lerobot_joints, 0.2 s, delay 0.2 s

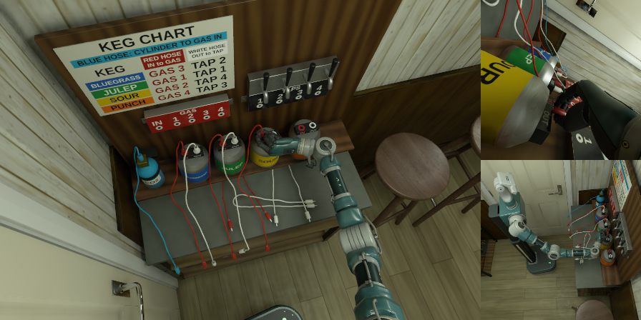R joints 41 26 -11 49 -67 64 11, 744 -219 1026, 94 30 -15, -29 95 10, 10, tips 14 34 124, 24 58 125, 6 60 124, -10 43 56, -22 42 51. Torso joints 795. Base. Camera 237 80 2057, 39 -16 -91, -39 -92 0
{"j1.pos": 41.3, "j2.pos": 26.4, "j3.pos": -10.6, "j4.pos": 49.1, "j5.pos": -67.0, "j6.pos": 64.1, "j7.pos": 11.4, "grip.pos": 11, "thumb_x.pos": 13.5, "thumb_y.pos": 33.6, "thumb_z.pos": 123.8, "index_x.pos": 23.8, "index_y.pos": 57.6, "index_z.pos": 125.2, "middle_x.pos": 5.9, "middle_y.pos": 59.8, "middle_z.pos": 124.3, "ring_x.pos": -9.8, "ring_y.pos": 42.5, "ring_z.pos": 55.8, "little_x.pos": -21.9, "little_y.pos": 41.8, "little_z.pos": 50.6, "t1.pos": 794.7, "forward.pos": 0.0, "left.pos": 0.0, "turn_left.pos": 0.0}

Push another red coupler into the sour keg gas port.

{"j1.pos": 41.2, "j2.pos": 26.4, "j3.pos": -10.7, "j4.pos": 48.9, "j5.pos": -67.1, "j6.pos": 64.2, "j7.pos": 11.4, "grip.pos": 0, "thumb_x.pos": 19.5, "thumb_y.pos": 55.6, "thumb_z.pos": 115.8, "index_x.pos": 22.0, "index_y.pos": 46.3, "index_z.pos": 121.3, "middle_x.pos": 5.1, "middle_y.pos": 49.8, "middle_z.pos": 120.2, "ring_x.pos": -9.9, "ring_y.pos": 42.8, "ring_z.pos": 55.7, "little_x.pos": -21.5, "little_y.pos": 41.9, "little_z.pos": 50.5, "t1.pos": 794.6, "forward.pos": 0.0, "left.pos": 0.0, "turn_left.pos": 0.0}
